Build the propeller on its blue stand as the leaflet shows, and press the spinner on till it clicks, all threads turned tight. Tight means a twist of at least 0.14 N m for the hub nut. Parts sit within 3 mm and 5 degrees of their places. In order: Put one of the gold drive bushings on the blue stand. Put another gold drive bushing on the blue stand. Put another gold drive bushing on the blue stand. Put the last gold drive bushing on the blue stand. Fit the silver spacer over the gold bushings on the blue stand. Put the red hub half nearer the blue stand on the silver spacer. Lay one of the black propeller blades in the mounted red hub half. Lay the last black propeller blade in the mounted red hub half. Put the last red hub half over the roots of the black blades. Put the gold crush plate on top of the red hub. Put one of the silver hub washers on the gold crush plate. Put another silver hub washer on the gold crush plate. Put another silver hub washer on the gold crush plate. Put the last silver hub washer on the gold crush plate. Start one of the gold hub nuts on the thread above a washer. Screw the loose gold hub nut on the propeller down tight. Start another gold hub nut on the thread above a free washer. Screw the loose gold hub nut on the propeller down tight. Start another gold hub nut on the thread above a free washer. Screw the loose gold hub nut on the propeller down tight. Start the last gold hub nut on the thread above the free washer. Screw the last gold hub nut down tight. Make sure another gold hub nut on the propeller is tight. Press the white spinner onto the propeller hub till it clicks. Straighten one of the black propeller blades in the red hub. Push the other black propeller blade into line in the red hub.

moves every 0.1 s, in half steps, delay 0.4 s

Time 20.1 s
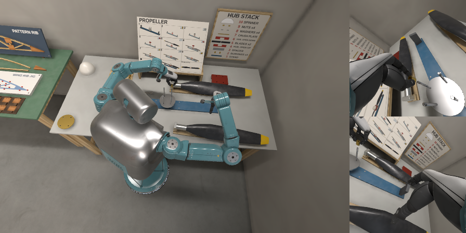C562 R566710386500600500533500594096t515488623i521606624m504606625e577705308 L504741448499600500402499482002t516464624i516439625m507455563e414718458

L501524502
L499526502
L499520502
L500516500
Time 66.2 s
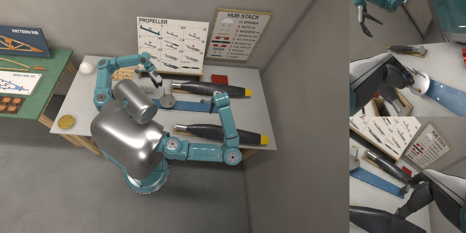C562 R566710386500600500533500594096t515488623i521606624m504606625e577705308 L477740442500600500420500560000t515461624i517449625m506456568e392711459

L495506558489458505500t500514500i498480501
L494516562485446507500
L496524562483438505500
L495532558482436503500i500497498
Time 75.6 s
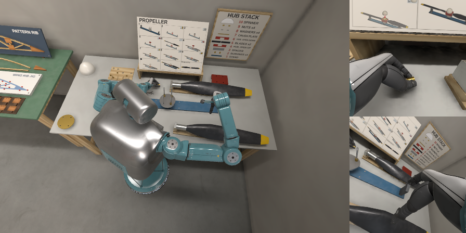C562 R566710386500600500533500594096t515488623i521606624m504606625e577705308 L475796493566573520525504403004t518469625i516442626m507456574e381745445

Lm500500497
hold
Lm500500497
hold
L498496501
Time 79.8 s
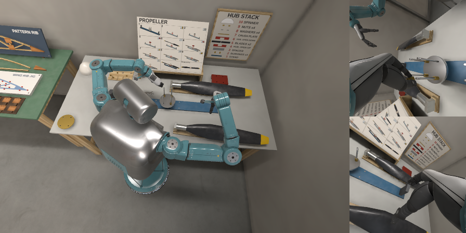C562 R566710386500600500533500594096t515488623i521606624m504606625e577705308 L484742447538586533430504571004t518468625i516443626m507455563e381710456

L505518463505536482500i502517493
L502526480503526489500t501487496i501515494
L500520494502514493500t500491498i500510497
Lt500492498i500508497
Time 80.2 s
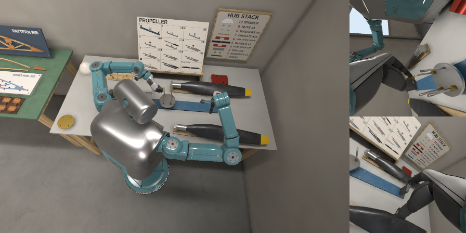C562 R566710386500600500533500594096t515488623i521606624m504606625e577705308 L486741435564574520467503594003t519467625i517443626m507455562e379714456

L500500500500500500500m500500501
hold
hold
L501506498506500500500
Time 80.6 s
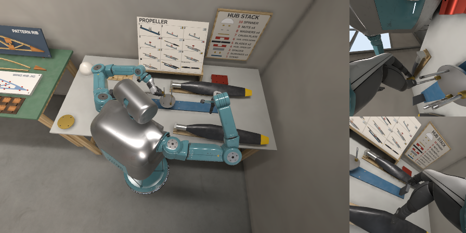C562 R566710386500600500533500594096t515488623i521606624m504606625e577705308 L487745431573568511482503598003t519467625i516443626m507455562e380719455

L501512498513500500500
L502514499515500500500
L502514499513500500500
L499514498
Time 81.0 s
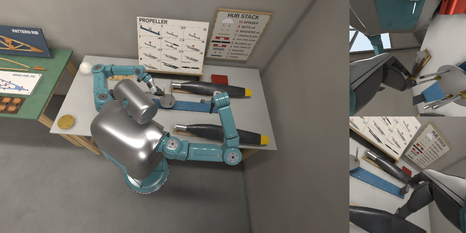C562 R566710386500600500533500594096t515488623i521606624m504606625e577705308 L487744431573568511482503598004t519467625i516443626m507455563e380719455

L500514500
L500516500
L500514500
L500508500
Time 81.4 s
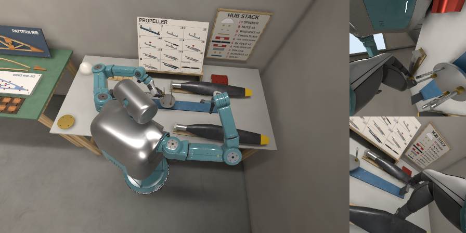C562 R566710386500600500533500594096t515488623i521606624m504606625e577705308 L487748431572567518482493598004t519467625i516443626m507455563e381719455

hold
hold
L500512500
L500526500
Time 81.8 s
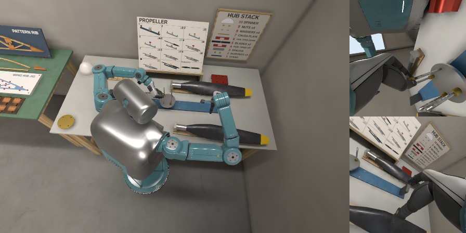C562 R566710386500600500533500594096t515488623i521606624m504606625e577705308 L487751431572567518482493598004t519467625i516443626m507455563e380720455

L500538500
L500544500e497512497
L499550498e499512496
L500552500
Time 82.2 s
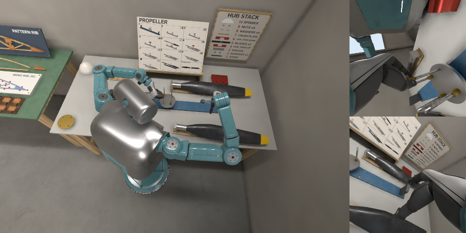C562 R566710386500600500533500594096t515488623i521606624m504606625e577705308 L487753431572567518482493598004t519467625i516443626m507455563e380721455

L500554500
L500554500
L500546500
L500538500
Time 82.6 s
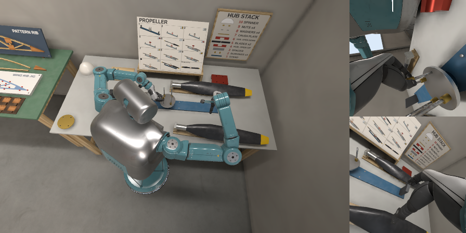C562 R566710386500600500533500594096t515488623i521606624m504606625e577705308 L487761431572567518482493598004t519468625i516443626m507455563e380724454

L500530500
L500522500
L500510500
hold
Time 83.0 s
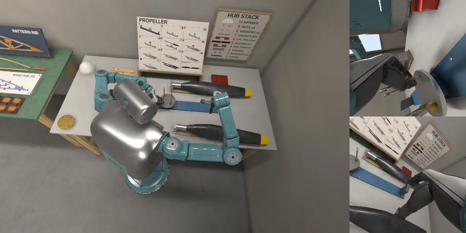C562 R566710386500600500533500594096t515488623i521606624m504606625e577705308 L487773431572567518482493598004t519468625i516443626m507455563e380729453

hold
L500502500
L500504500
hold
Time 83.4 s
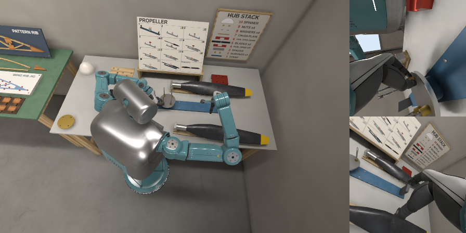C562 R566710386500600500533500594096t515488623i521606624m504606625e577705308 L487777431572567518482493598004t519467625i516443626m507455563e380731452

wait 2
Lt499496499i500504499
Lt500499500i500501500
Lt500501500i500499500
Lt500502500i500499500
Lt500502500i500498500
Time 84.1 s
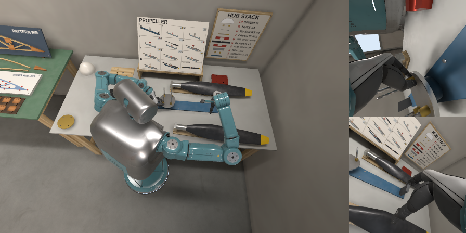C562 R566710386500600500533500594096t515488623i521606624m504606625e577705308 L487777431572567518482493598004t519468625i516443626m507455563e380731452

Lt500503500i499497500
Lt499507499i499491499m500500502
Lt498506499i500491499m500501507
Lt498504500i500493500m500501504
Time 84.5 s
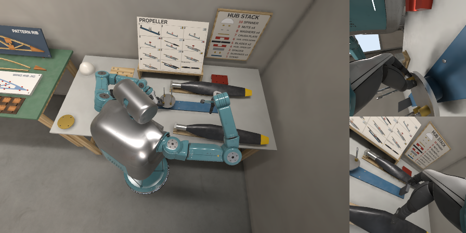C562 R566710386500600500533500594096t515488623i521606624m504606625e577705308 L487777431572567518482493598007t518470625i516441626m507455563e380731452

Lt498501500m500502505
Lm499501504
Lm499501504
hold
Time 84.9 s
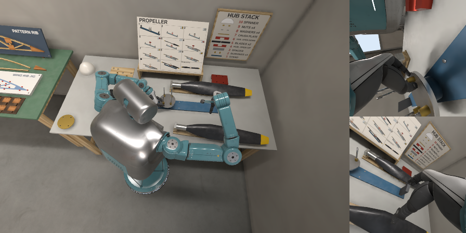C562 R566710386500600500533500594096t515488623i521606624m504606625e577705308 L487777431572567518482493598016t517476624i515433625m507456568e380731452

Lt499500500m500499502
hold
L491492498
L477476494
L468458491m500500501
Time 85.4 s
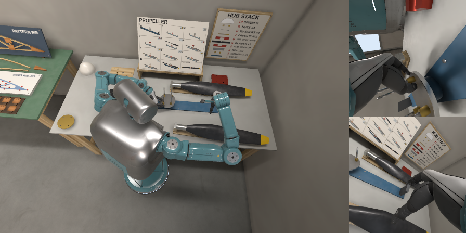C562 R566710386500600500533500594096t515488623i521606624m504606625e577705308 L487777431572567518482493598017t516476624i515430626m506458572e380731452

L464444490
L464434492499500502500
L464428492498500507500e475452499
L475428495494500523500e506452513
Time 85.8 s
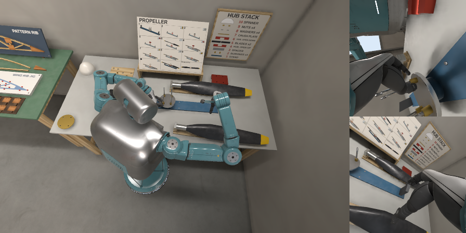C562 R566710386500600500533500594096t515488623i521606624m504606625e577705308 L484774430572567518482493598018t515476624i515430626m506457574e378730452

L491432498488500543500
L507436502484500559500
L513438502485500567500
L513442502485500567500
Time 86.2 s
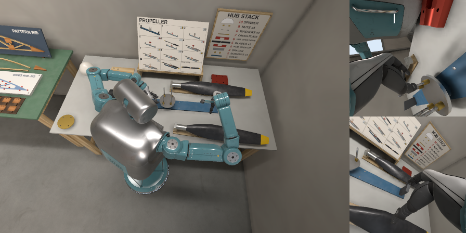C562 R566710386500600500533500594096t515488623i521606624m504606625e577705308 L476760428569570517482493598017t515476624i515430626m506457574e371722451

L513446502485500561500
L513456502488500550500
L511464501492500536500
L506476500496500520500e541476498
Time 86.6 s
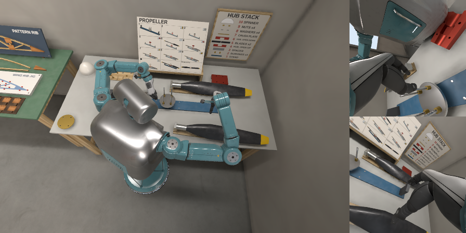C562 R566710386500600500533500594096t515488623i521606624m504606625e577705308 L475747428534594509485497599017t515476624i515430626m506457574e387713458

L502490499498500509500e512484498
hold
hold
hold
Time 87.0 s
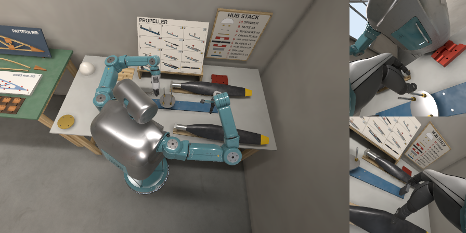C562 R566710386500600500533500594096t515488623i521606624m504606625e577705308 L476738428501600500485500599017t515476624i515430626m506457574e406705460

hold
hold
B501494505
B502484515
B504473526
